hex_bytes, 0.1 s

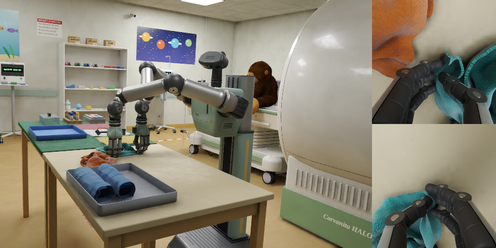R -225 412 1731, 0 100 -1, 76 -1 -66, 2, tips 0 -11 145, 23 -4 145, 0 9 147, -23 -2 144. L -344 414 1624, 1 100 1, -30 0 95, 4, tips 0 16 144, 23 4 145, 0 -6 147, -23 2 145. Base. Camera 1233, 1 15 99, 100 -5 0

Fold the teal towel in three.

7FD7FF7C2800800800FFF8008008008008008008008008008008008007FF7F37C2800800800FFF800800800800800800800800800800800800800800800
